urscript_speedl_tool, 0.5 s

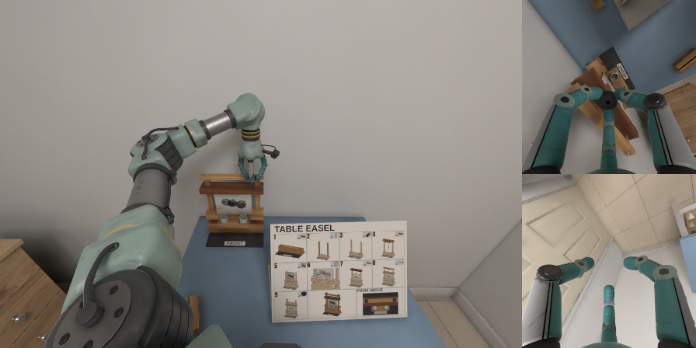R 607 296 -93, 47 87 11, -41 10 91, 51, tips 0 -33 146, 29 16 147, -29 17 146. L -32 367 588, 1 100 1, -3 1 -100, 22, tips 0 18 146, 17 -10 146, -16 -10 146. Base. Head 48 31. Camera 694, 0 51 86, 100 0 0

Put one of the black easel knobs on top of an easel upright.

speedl(in_tool([0.000, 0.001, 0.000, 0.00, 0.00, 0.00]), a=5) # right
rq_move(165) # right
set_thumb([0.000, 0.000, 0.000]) # right
set_index([0.000, 0.000, 0.000]) # right
set_middle([0.000, 0.000, 0.000]) # right
speedl(in_tool([-0.199, -0.056, -0.041, 0.01, 0.01, -0.05]), a=5) # left
rq_move(243) # left
set_thumb([0.000, 0.000, 0.000]) # left
set_index([0.000, 0.000, 0.000]) # left
set_middle([0.000, 0.000, 0.000]) # left
set_base([0.000, 0.000, 0.000])
set_head([0.00, 0.00])
